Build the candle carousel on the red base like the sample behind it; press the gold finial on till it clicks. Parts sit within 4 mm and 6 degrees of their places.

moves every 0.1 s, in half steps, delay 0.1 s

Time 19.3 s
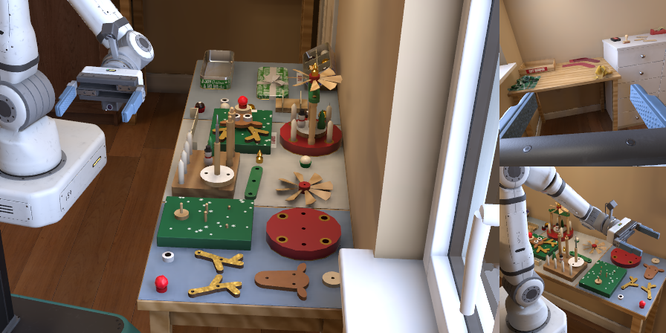C531 R432668572481507402402503519110e380603660

hold
R508498503502496500500
R521496509504490501500
R542498520508478501500
R561506528513466506500
R572514534517460510500
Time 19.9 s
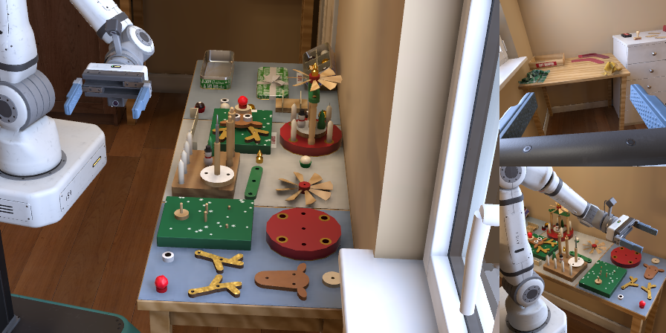C531 R440668576494513401400500506110e376603662

R574520536518458513500
R572522536518458515500
R566520535516458516500
R564520533514458516500
R562520533514458516500
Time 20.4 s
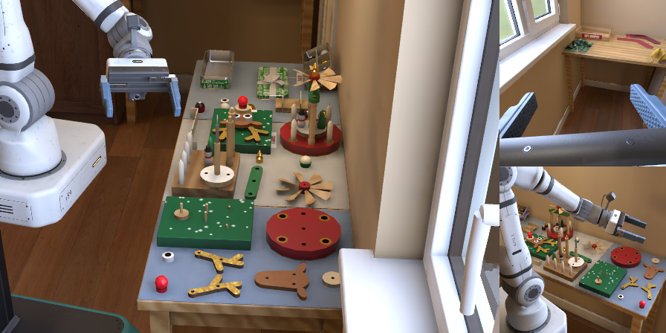C531 R456673583523526406404490474110e371603664

R560522534514458518500
R556520536512458518500
R553520540512458518500
R549520541510458517500
R544520544508456517500
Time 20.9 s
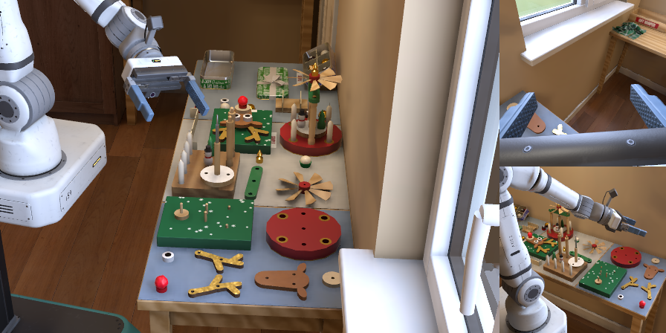C531 R471678594551543425424481437110e368604665

R540522546508456517500
R536520549506456517500
R533520551506456515500
R527520554504456515500
R523520556504456515500
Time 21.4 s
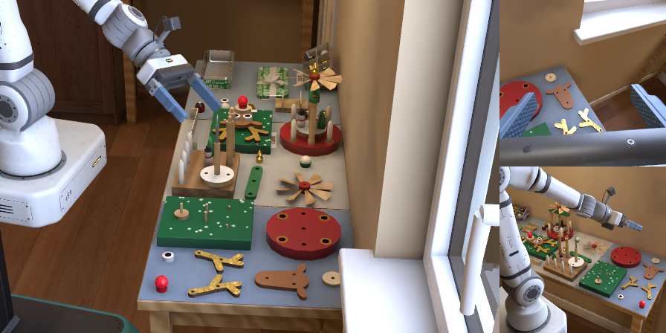C531 R480683605567553448453477415110e367604666

R518520559504456513500
R514520558504454513500
R510520560505454511500
R504518561505454511500
R500518563505454509500
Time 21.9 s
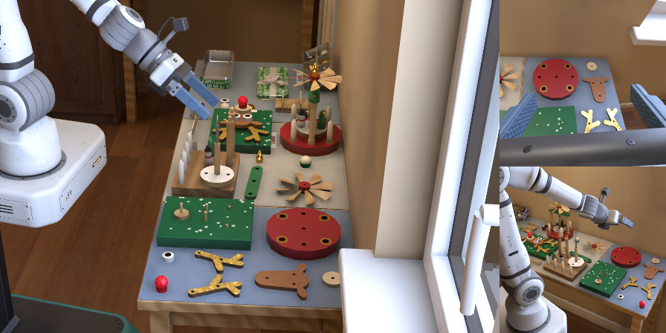C531 R483688619575562478491477403110e367604666

R495518564505454509500
R495518566507454507500
R491518567507454507500
R489518567507454507500
R487518567507454505500
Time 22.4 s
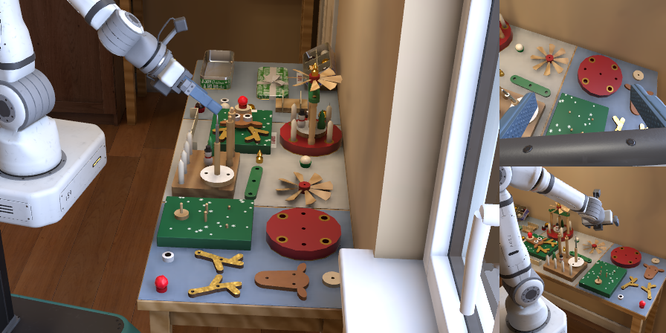C531 R482693636573568511531482407110e369604666

R487518569510454503500
R485518569512456504500
R484518571513456506500
R484518573513454506500
R487520567514458504500
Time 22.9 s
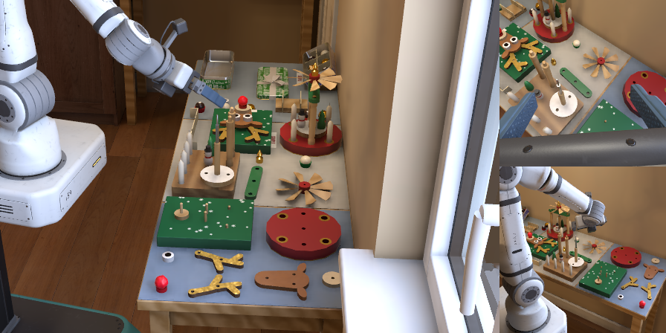C531 R478697653559568543565492424110e375603663

R488518557512466504500
R492514543510476503500
R494510531508482503500
R498508518
R499504510502494502500
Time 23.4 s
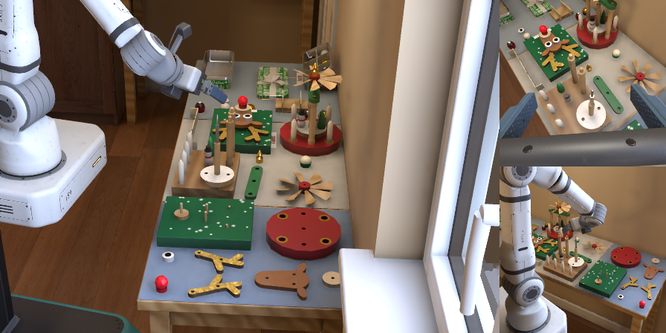C531 R476701665545564562582499442110e385603658

R499502506
hold
hold
hold
R492498513500496500500
R482500532498492500460
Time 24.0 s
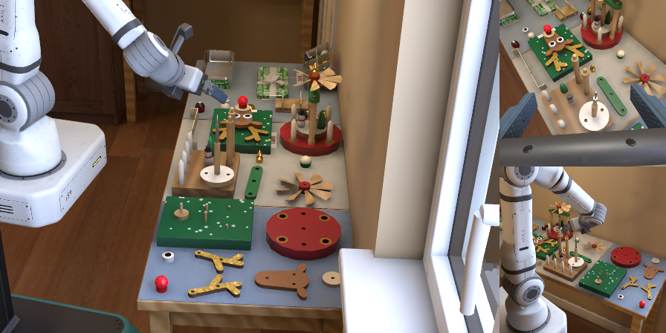C531 R476701666543565563582500443110e386603658

R466520560494482501460
R457548577492472503460
R460576573489464505460
R468596556487462504460
R477608539487462504460
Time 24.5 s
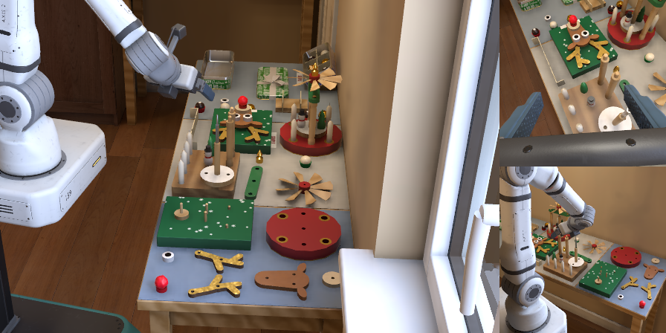C531 R468712681528570566592499462086e392604658

R484612530487462504460
R491600521489468505460
R494582513494478503466
R495556507496486501500
R497538504498492502500
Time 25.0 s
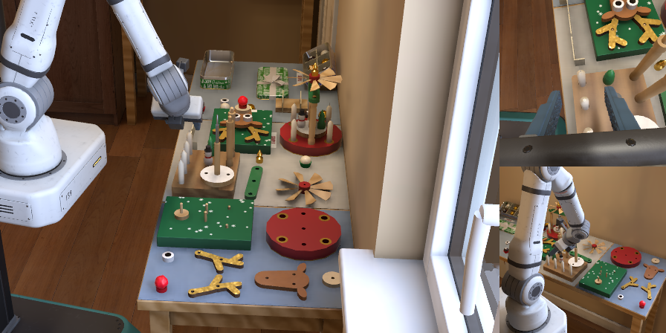C531 R465735687509575565599500486046e414609656

R500522502
R500512502
R500504500498500500500
hold
hold
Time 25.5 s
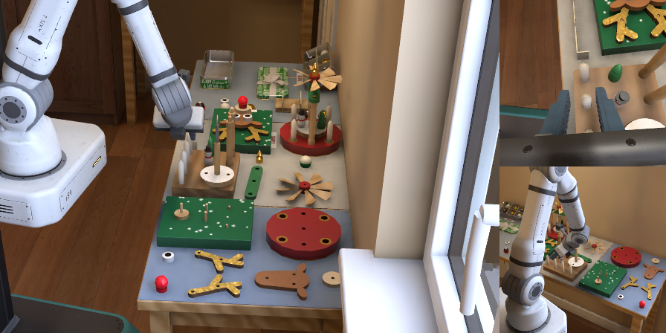C531 R464740688506576564600500490030e420612656

hold
R502514502
R505528505
R505538509
R502538512
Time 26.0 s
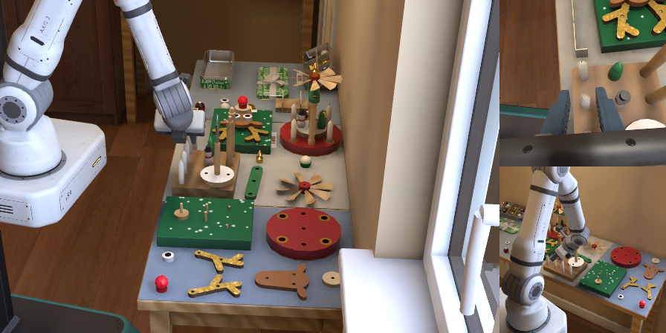C531 R465745689506577564600500490030e425615656

R500530512
R501520508
R502510502
R500506500
R500502500
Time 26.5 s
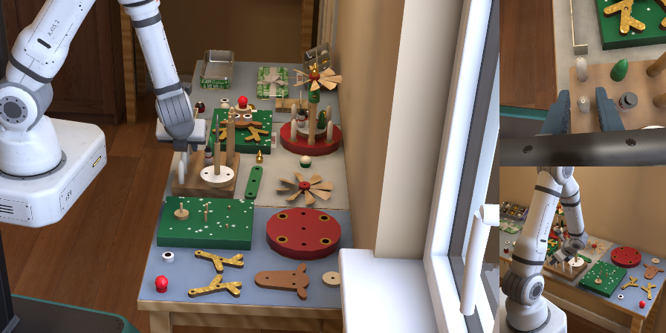C531 R465750690506577564600500490030e430617656

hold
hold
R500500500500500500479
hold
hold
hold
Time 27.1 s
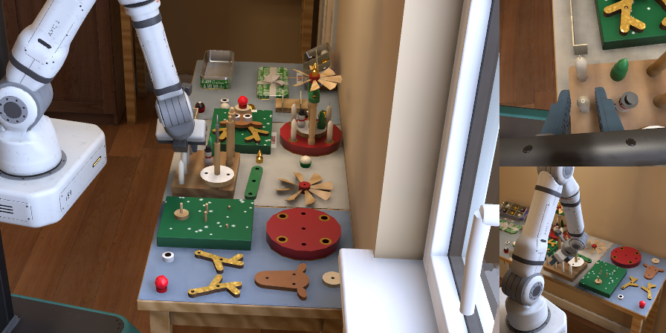C531 R465750690506577564600500490024e430618656

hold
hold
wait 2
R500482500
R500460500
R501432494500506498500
